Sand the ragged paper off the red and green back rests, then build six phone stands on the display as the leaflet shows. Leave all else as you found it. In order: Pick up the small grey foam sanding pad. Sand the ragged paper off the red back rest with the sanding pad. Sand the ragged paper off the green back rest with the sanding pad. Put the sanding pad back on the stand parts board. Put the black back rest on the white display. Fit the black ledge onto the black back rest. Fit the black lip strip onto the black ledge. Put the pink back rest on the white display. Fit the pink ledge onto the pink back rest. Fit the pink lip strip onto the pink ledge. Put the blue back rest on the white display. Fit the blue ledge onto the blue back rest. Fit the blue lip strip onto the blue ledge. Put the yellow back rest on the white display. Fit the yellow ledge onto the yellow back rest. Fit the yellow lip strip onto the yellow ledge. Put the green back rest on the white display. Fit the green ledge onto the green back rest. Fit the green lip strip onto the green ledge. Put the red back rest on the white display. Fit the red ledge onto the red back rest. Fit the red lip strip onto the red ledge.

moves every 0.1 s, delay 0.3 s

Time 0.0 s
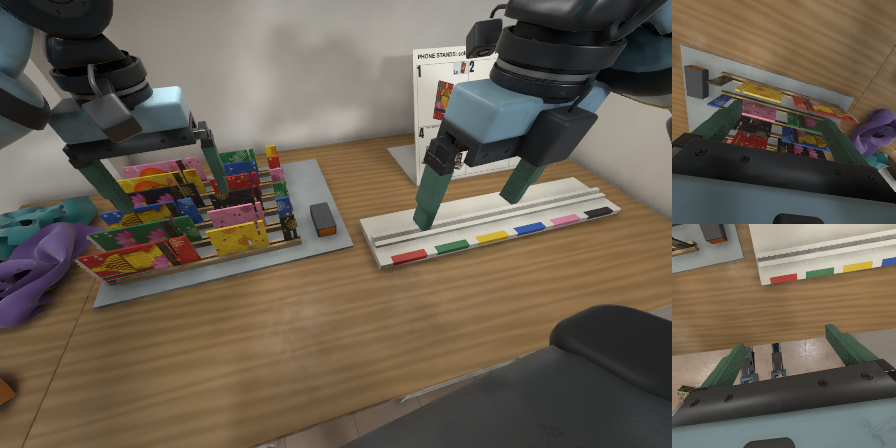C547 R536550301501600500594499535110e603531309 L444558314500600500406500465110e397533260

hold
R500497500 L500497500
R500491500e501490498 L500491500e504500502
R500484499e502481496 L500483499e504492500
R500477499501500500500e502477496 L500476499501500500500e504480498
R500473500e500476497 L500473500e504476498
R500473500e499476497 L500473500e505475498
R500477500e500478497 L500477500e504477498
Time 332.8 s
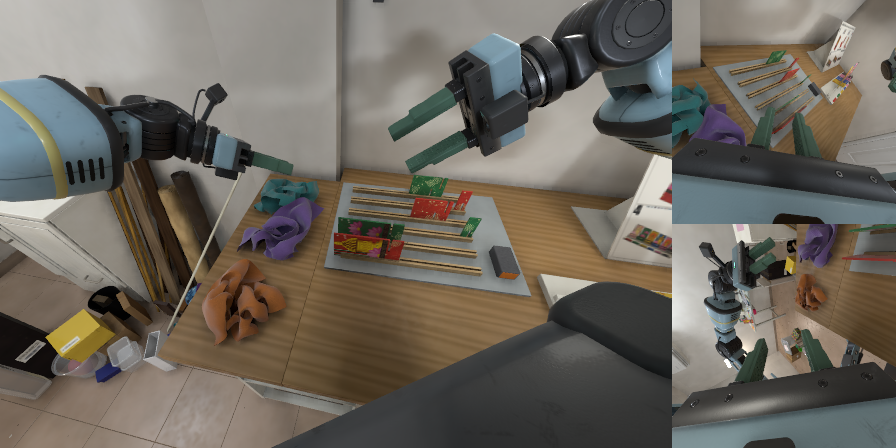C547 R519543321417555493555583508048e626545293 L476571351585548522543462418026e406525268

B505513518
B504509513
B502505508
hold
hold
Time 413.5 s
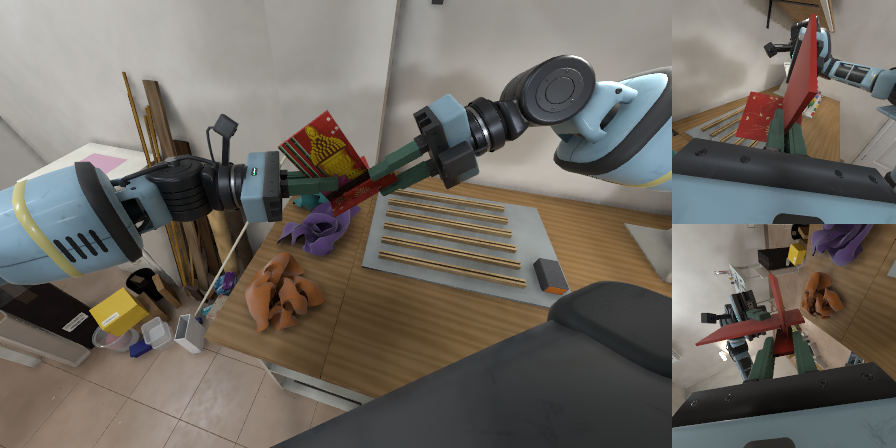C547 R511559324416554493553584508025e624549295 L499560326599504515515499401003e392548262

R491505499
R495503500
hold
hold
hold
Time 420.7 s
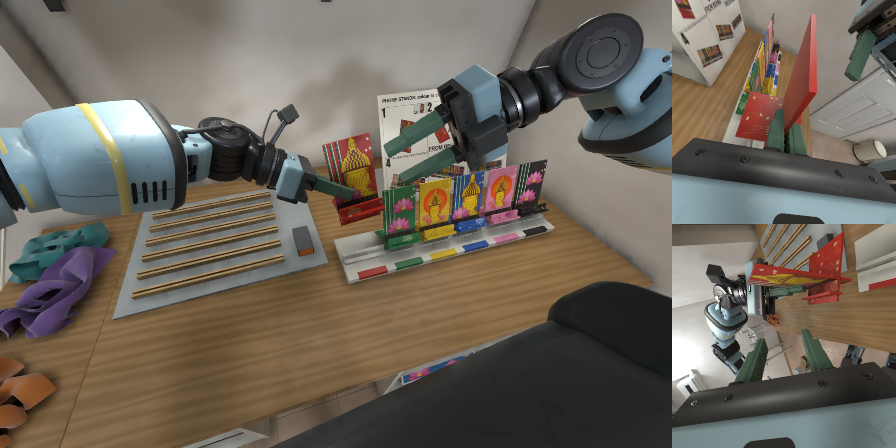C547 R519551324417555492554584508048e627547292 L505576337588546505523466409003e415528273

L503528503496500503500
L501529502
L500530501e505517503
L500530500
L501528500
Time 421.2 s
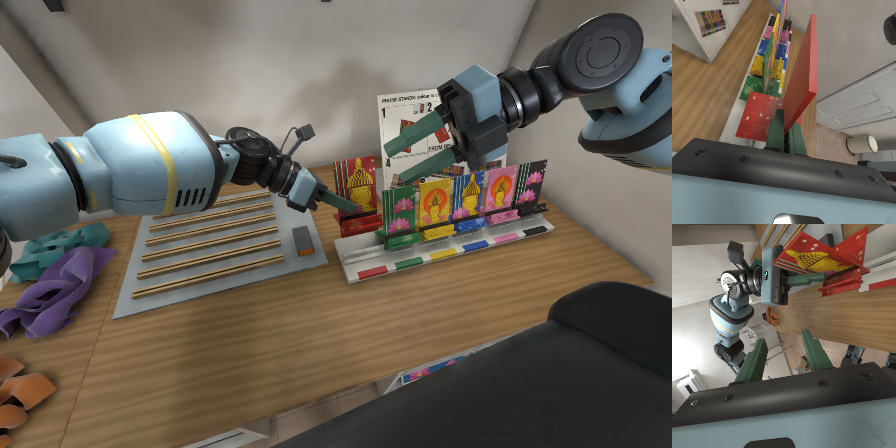C547 R519551324417555492554584508048e627547292 L507590339585553500526460412003e423534276

L500525500
L500521500
L500512500
hold
hold
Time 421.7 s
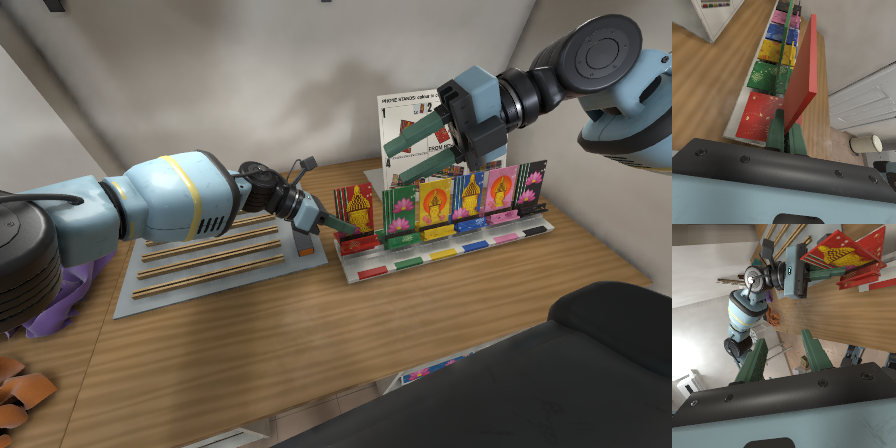C547 R519551324417555492554584508048e627547292 L507604339585553500525460412003e425544277

hold
L507502505500499500500
L514505510
L514507509
L509507506
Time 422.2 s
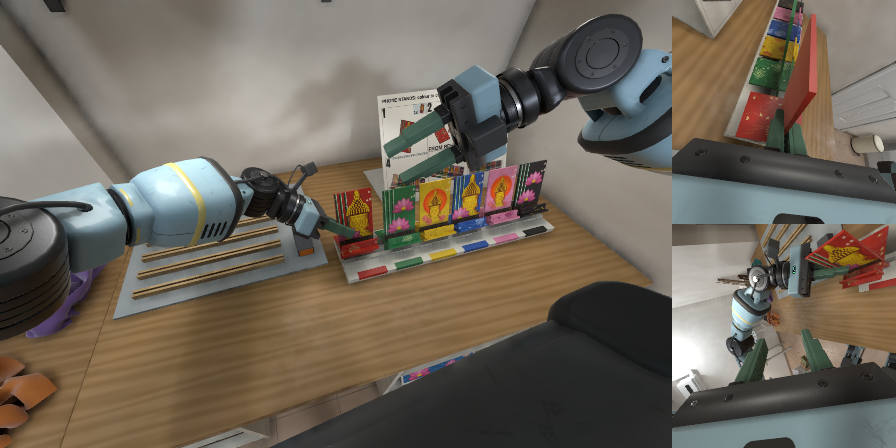C547 R519551324417555492554584508048e627547292 L508606340585553501526460412003e427545278

L504506503
L500506501
L500506500
L501505498
hold
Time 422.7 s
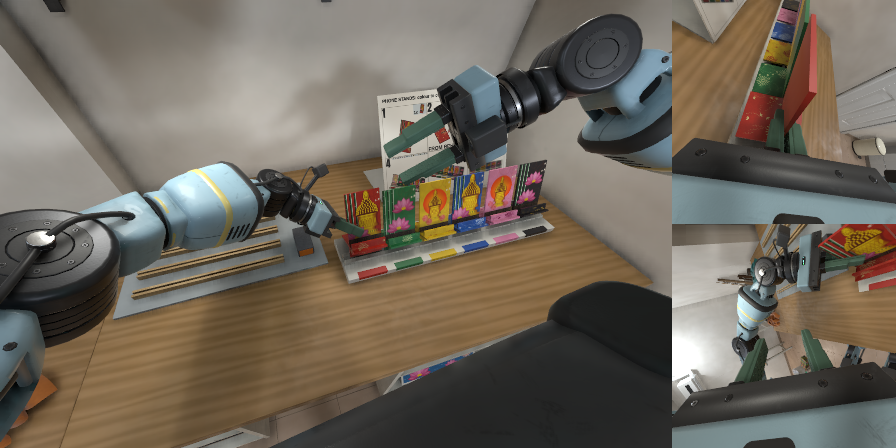C547 R519551324417555492554584508048e627547292 L513609343585553501526460412003e433550279

hold
hold
L500502499499500500500
L500504499498500500523
hold
hold
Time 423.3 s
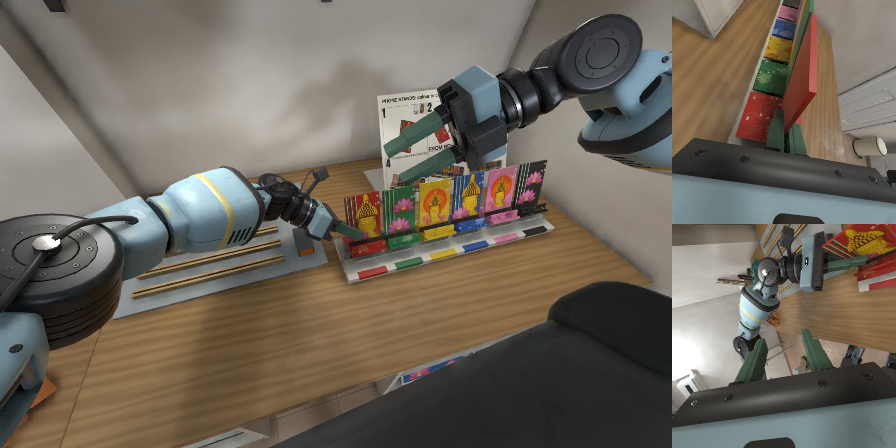C547 R519551324417555492554584508048e627547292 L513611342585553501526460412003e433551278

L500500500
L498499500
L489494500
L480487500
L474483500
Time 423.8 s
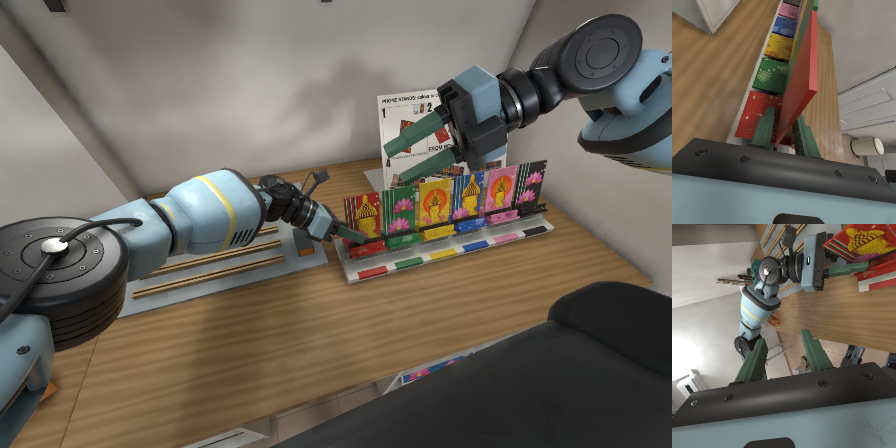C547 R519551324417555492554584508048e627547292 L513612342585553500526459413026e434552278

L473479499e478481497
L477473499e481476496
L483465500e485474496
L489457500e488472495
L494453500e493470495
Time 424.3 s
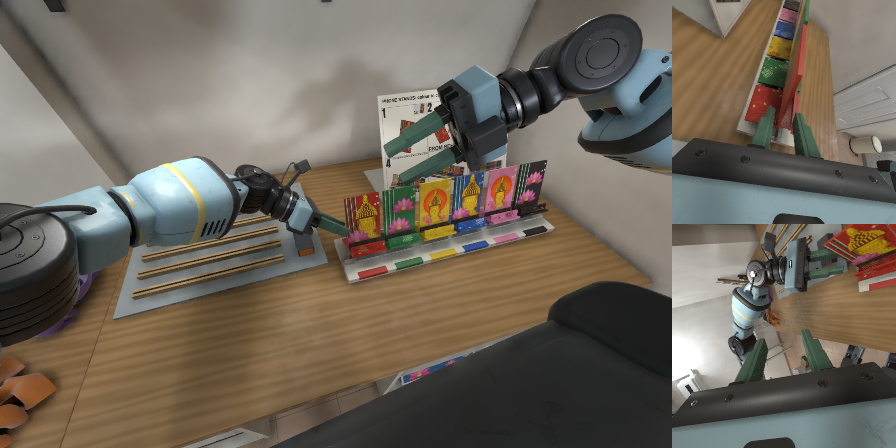C547 R519551324417555492554584508048e627547292 L501603342585553501526459413026e423542277

L497459500e496473494
L498472499e497483496
L498485500e498493498
Le500497499
hold
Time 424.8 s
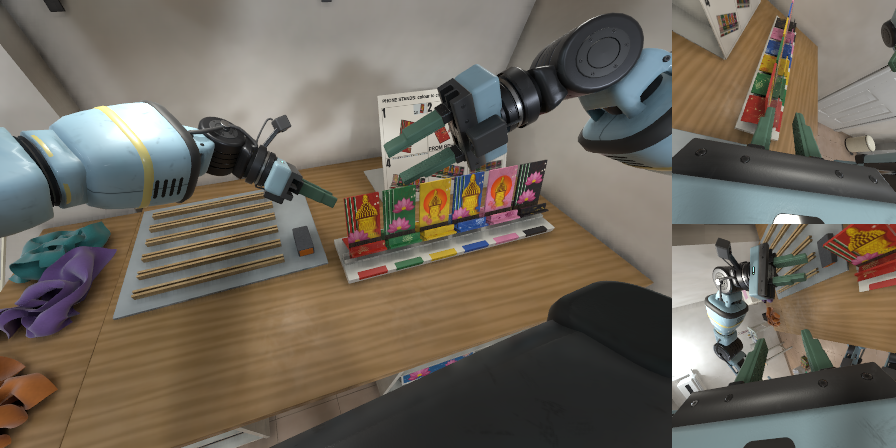C547 R519551324417555492554584508048e627547292 L496581342584554501527459413026e418529274

hold
R507496501500500500540 L494494500500500500540
R514491501500500500540 L487487500500500500540
R517489501500500500540 L483483500500500500540
R517488501500500500540 L481482499500500500540
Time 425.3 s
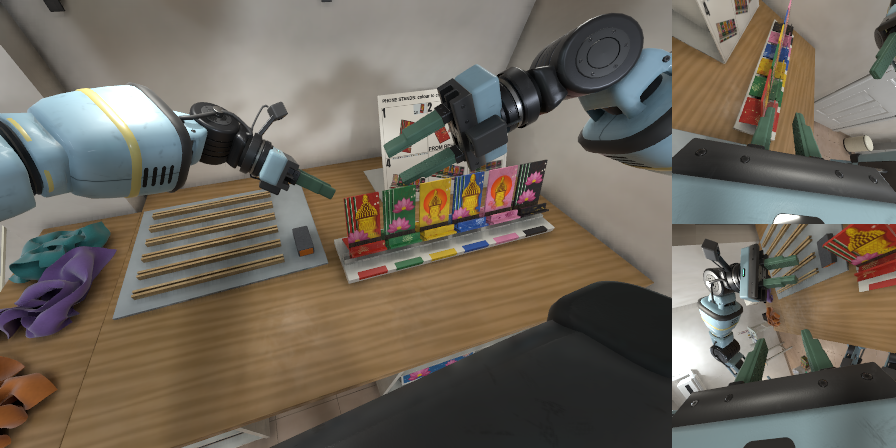C547 R519551324417555492554584508048e627546291 L496578342584554500526459413027e418527274

R516489502500500500531 L480481500500500500540
R513492502 L481481500500500500532
R507495501 L484484500
R502498500 L487489500
L493494500
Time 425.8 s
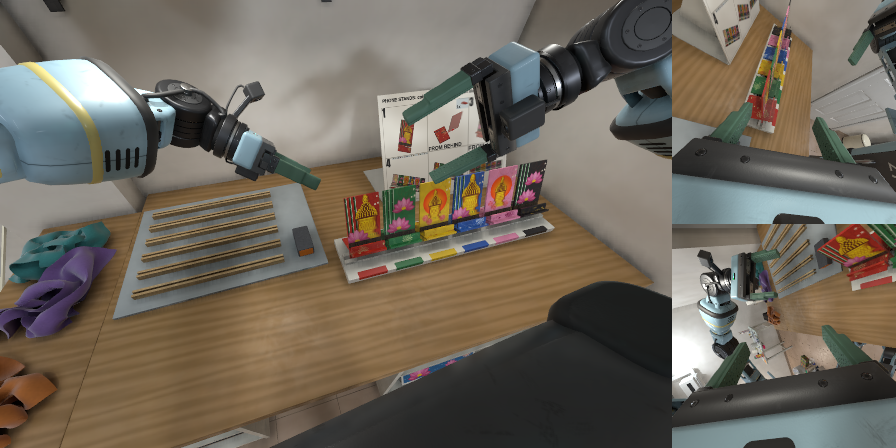C547 R528545325417555492554584508110e631544287 L486568342584553501527459413099e412522270

L498498500
hold
hold
hold
hold
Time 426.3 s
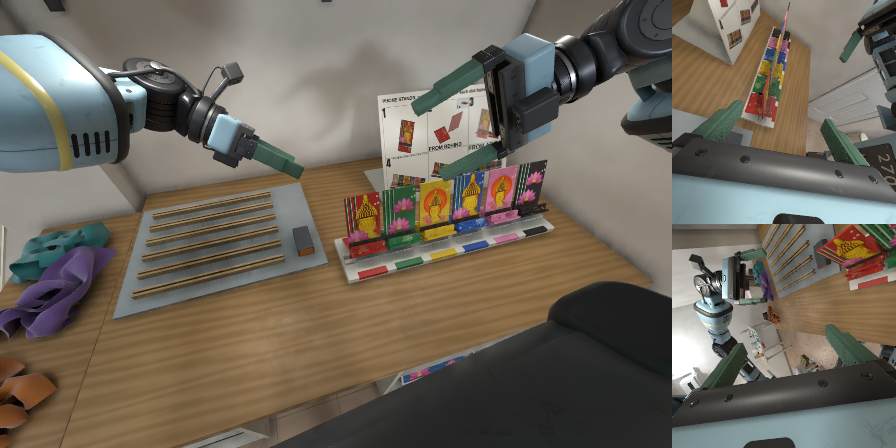C547 R529544325417555492554584508110e631544287 L481564342584554500527459413110e411521269

R499500500
hold
hold
hold
hold
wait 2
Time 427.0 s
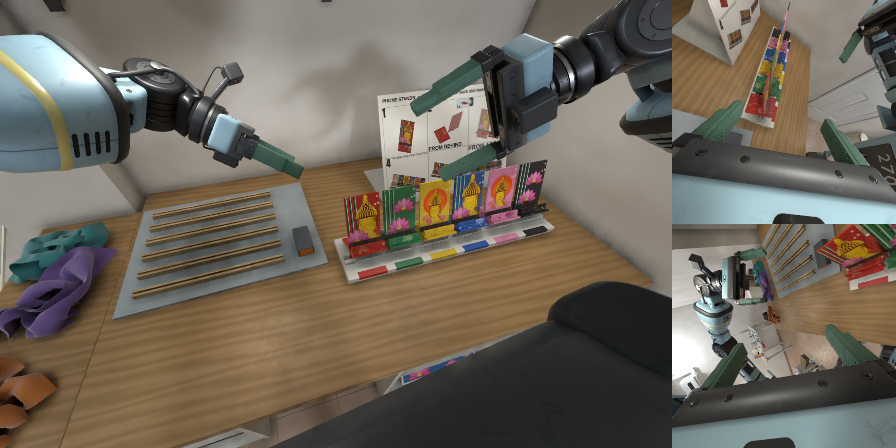C547 R529544325417555492554584508110e631544287 L481564342584554500527459413110e411521269

hold
hold
hold
hold
hold
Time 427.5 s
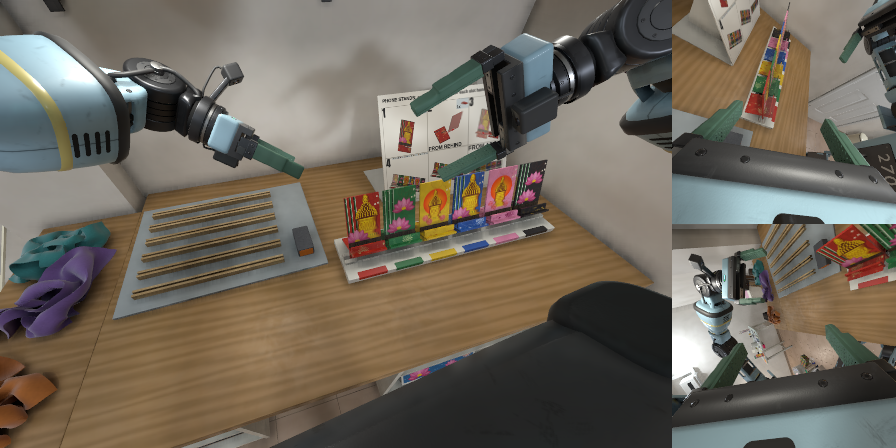C547 R529544325417555492554584508110e631544287 L481564342584554500527459413110e411521269

done
